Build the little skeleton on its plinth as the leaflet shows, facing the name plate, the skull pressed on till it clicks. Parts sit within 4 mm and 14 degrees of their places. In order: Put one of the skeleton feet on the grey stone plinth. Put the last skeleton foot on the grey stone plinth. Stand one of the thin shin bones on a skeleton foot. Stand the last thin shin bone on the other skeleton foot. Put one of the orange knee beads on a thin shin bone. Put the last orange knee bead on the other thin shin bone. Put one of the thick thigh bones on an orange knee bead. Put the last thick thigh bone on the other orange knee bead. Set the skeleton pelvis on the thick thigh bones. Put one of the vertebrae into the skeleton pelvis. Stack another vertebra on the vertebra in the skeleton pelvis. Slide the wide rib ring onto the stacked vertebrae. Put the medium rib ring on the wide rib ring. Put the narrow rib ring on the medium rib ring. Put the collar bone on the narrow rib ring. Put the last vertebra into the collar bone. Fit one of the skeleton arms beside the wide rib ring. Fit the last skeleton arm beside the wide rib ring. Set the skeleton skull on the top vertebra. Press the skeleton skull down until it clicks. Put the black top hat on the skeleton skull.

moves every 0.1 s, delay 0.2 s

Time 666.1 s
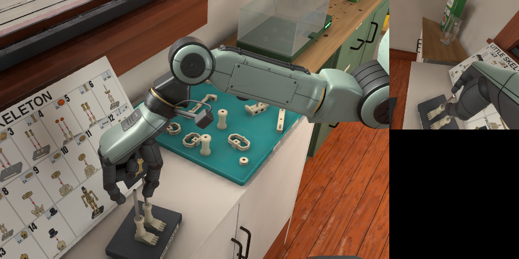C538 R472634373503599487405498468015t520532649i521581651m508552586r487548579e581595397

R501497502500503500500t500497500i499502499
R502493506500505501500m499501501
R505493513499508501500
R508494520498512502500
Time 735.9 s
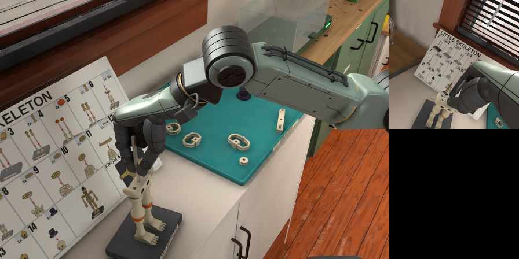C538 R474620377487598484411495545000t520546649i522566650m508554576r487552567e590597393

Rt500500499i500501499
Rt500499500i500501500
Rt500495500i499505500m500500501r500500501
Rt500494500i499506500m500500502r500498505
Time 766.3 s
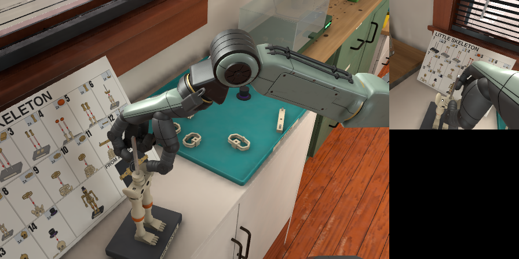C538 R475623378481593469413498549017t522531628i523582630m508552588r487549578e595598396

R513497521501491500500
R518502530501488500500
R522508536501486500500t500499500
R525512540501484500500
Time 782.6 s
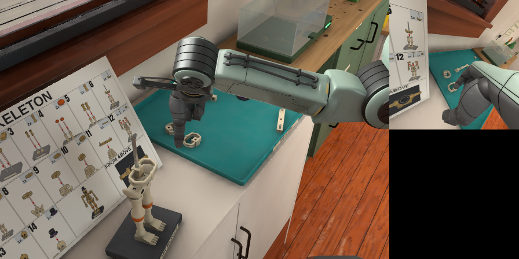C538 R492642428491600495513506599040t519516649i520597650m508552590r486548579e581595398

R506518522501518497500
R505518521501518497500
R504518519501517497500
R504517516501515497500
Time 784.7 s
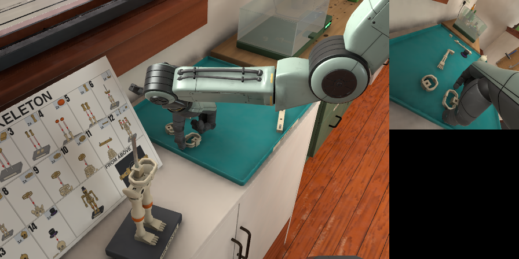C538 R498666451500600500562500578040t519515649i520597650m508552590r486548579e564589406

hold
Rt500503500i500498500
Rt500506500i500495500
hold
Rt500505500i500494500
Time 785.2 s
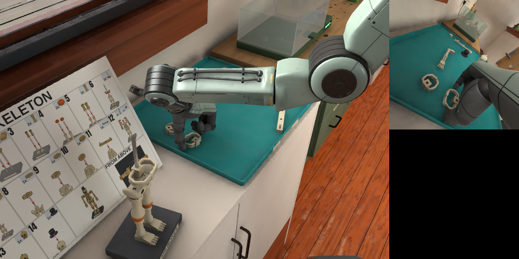C538 R498666451500600500562500579037t519518649i520595650m508552590r486548579e564589406

Rt500504500i500494500
Rt500502500i500495499m500500499
Rt501506499i501492499m500500497r500500497
Rt501509498i501491498m500499496r500500496
R500499500i501492499m500500496
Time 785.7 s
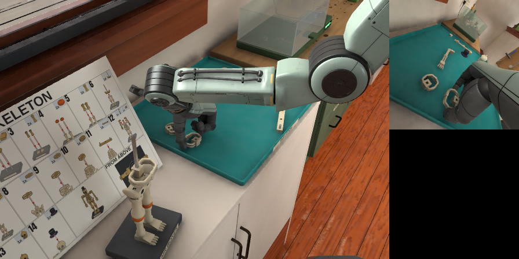C538 R498666451500600500562500579033t519520649i519591650m508552589r486548579e564589406

R500495500t501511499i501491499m500500496r500500497
R500490500m500500496r500500497
R500486500m500500496r500500497
R500483500t501509499m500500496r500501497
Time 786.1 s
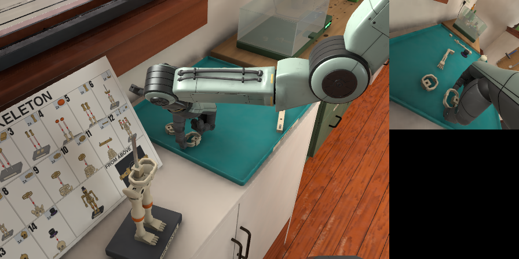C538 R498665451500600500562500579031t519521648i520590650m508552584r487548575e564589406

R500485500i501490499m500500496r500501497
R500490500
Rt500509499m500501497r500501497
R500499500
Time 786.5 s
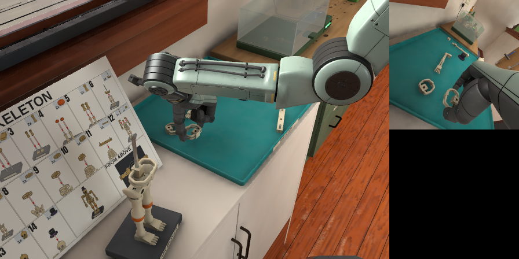C538 R498658451500600500562500579031t520521649i520590650m508552579r486549571e566590406

hold
Rm500501499r500502499
R500499500
R500496500498498501500
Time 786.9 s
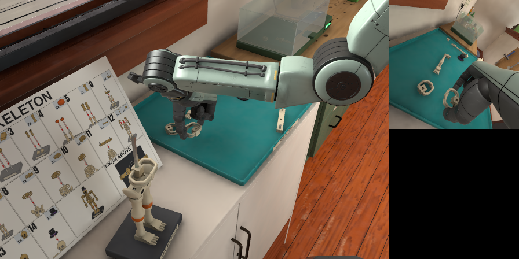C538 R498657451500600500562500579032t519521649i520590650m508553577r486551568e566590406

R500493499496496502500
R500490498494494503500
R499487496492492504500
R497485494491489504500
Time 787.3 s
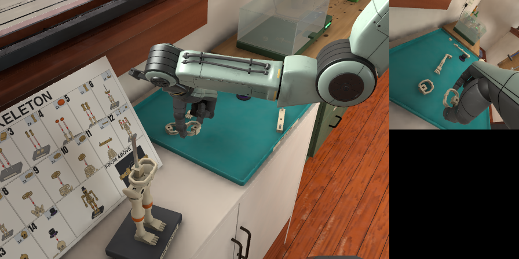C538 R498655451497600495557506582032t519521649i520590650m508554576r486552568e569591406

R496484492491486503500
R496483491490485503500
R495483490491484503500
R495485490492484502500
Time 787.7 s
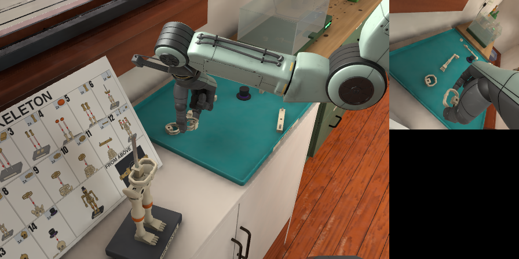C538 R496647447495598479539521590032t519521649i520590650m508554576r486552568e573593406

R495485490492483502500
R495485490492483502500
R495486490493483502500
R494486490494483502500
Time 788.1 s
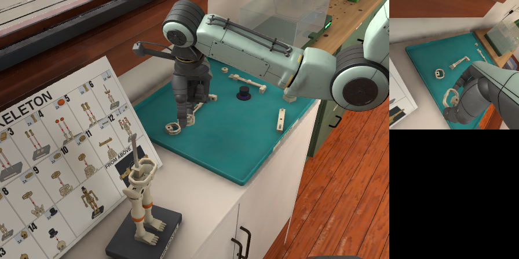C538 R494640441499594467514533593032t519521649i520590650m508554576r486552568e575593407

R494487489494483502500
R494487489495483502500
R494487489495482502500
R494487489495482502500
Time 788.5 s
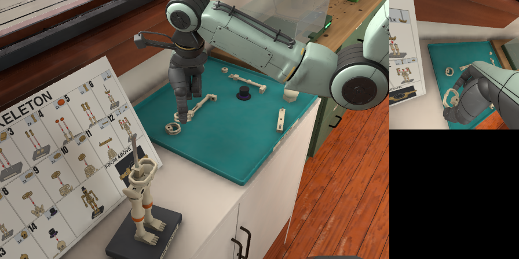C538 R492634436506591460489541591032t519521649i520590650m508554576r486552568e575593407

R495487489496483502500
R495488489496483502500
R494488489496482502500
R494488489497482503500
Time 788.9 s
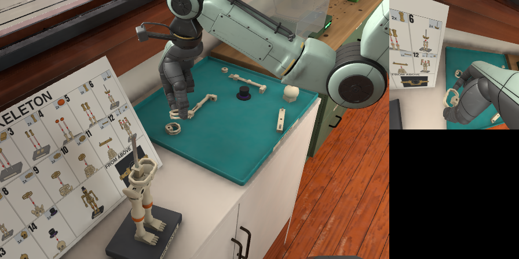C538 R490628431515589457463546581032t519521649i520590650m508554576r486552568e573592408

R494488488497482503500
R495488488497482503500
R495488489498482503500
R495489489498482503500
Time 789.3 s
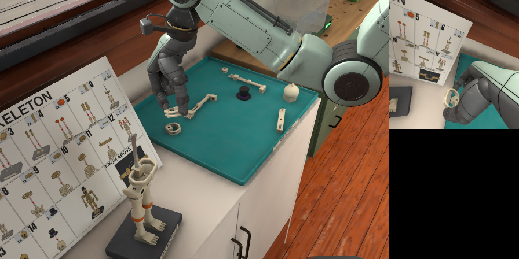C538 R487623426524588459440547565032t519521649i520590650m508554576r486552568e571592408

R495489488498482503500
R495489488498483503500
R495489488498483504500
R495489488499482504500
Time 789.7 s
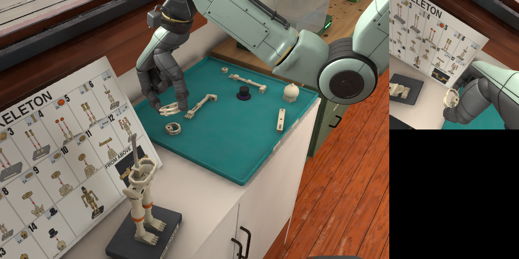C538 R486618421530588464423545545032t519521649i520590650m508554576r486552568e569591409

R495489488499482504500
R495489488499482504500
R495490488499482504500
R495490488499483505500
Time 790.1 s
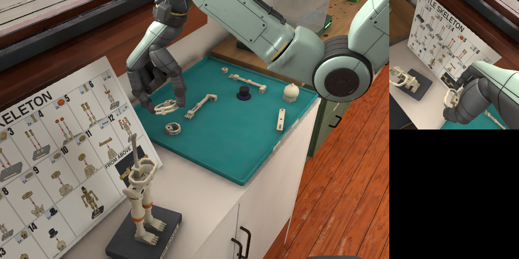C538 R484613416534590472411540521032t519521649i520590650m508554576r486552568e566590409

R496489488499483505500
R496489488500482505500
R496490488500482505500
R496490488500483505500
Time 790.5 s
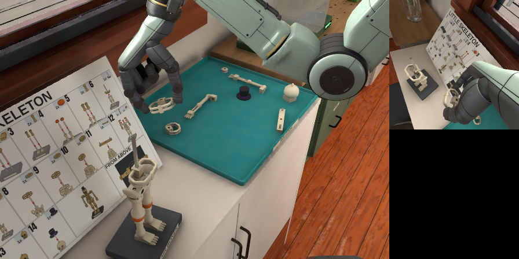C538 R482609411533592481406533495032t519521649i520590650m508554576r486552568e563588408

R496490488500483505500
R497490488500483506500
R497491488499483506500
R496491488499483506500
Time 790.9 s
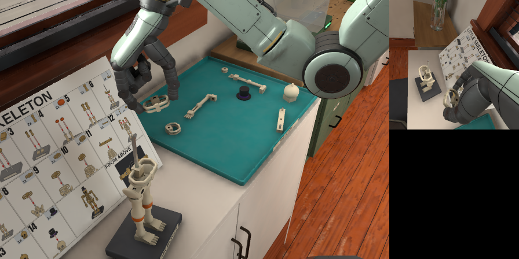C538 R480604406529595490408525470032t519521649i519590650m508554576r486552568e561587408

R496491488500483506500
R497491488500483506500
R497491488500483506500
R496491488500483506500
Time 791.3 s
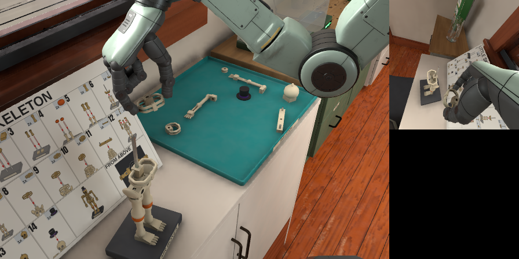C538 R478601401522598497417517446032t519521649i520590650m508554576r486552568e559586407

R496491488500483507500
R497492488500483507500
R497492487500483507500
R496493487500483506500
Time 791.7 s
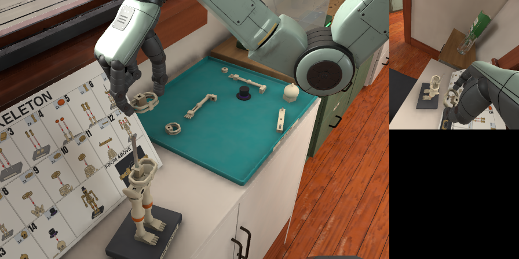C538 R476597395511599502433509426032t519521649i520590650m508554576r486552568e556585407

R496494488499484506500
R496497489499486505500
R497499490499488503500
R498501494499492501500
